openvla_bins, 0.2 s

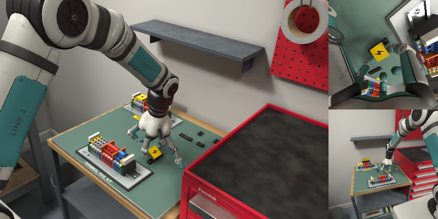R -42 125 974, -15 79 60, -73 -50 47, 104, tips 0 -126 122, 25 -7 148, 16 22 108, -16 22 108, -24 -7 148. Base. Camera 650, 3 -86 -50

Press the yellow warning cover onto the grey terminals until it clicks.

128 124 126 128 128 128 168 128 128 128 128 128 128 128 128 128 128 128 128 128 128 128 128 128 128
